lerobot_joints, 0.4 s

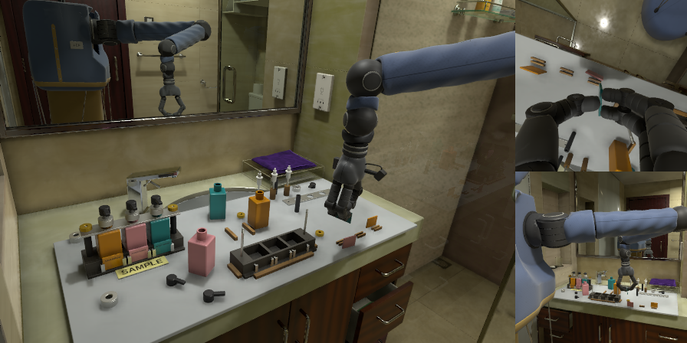R joints 108 70 -120 119 -77 -5 40, 604 -494 923, 4 -6 -100, -13 99 -6, 0, tips 0 -12 158, 15 9 160, -15 9 160. Torso joints 733. Base. Camera 192 242 1348, 67 -65 -37, -68 -73 6
{"j1.pos": 107.9, "j2.pos": 70.0, "j3.pos": -119.7, "j4.pos": 119.0, "j5.pos": -77.1, "j6.pos": -5.0, "j7.pos": 39.9, "grip.pos": 0, "thumb_x.pos": 0.0, "thumb_y.pos": -12.4, "thumb_z.pos": 158.1, "index_x.pos": 15.2, "index_y.pos": 9.4, "index_z.pos": 159.7, "middle_x.pos": -15.2, "middle_y.pos": 9.4, "middle_z.pos": 159.7, "t1.pos": 733.2, "forward.pos": 0.0, "left.pos": 0.0, "turn_left.pos": 0.0}

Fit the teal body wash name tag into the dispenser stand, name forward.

{"j1.pos": 106.9, "j2.pos": 64.9, "j3.pos": -117.1, "j4.pos": 120.9, "j5.pos": -78.8, "j6.pos": -5.3, "j7.pos": 83.7, "grip.pos": 0, "thumb_x.pos": 0.0, "thumb_y.pos": -6.1, "thumb_z.pos": 154.9, "index_x.pos": 15.2, "index_y.pos": 4.3, "index_z.pos": 157.4, "middle_x.pos": -15.2, "middle_y.pos": 4.3, "middle_z.pos": 157.4, "t1.pos": 731.0, "forward.pos": 0.1, "left.pos": 0.0, "turn_left.pos": 0.0}
